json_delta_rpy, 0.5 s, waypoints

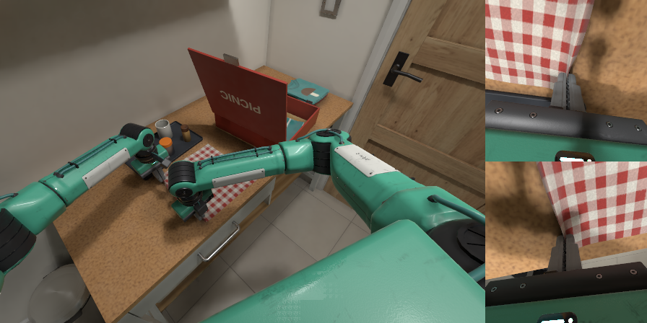R 506 -52 27, 4 -7 -100, 37 -92 8, 2. L 709 34 27, 3 -7 -100, -37 92 -7, 2. Base. Head -24 48. Camera 128 -32 682, 61 -27 -75, -41 -91 0

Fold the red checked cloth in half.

{"right": {"position": {"x": -9.0, "y": 22.0, "z": -0.4}}, "left": {"position": {"x": -8.7, "y": 22.1, "z": -0.6}, "grip": 0.01}, "head": {"pan": 0.0, "tilt": 0.1}}
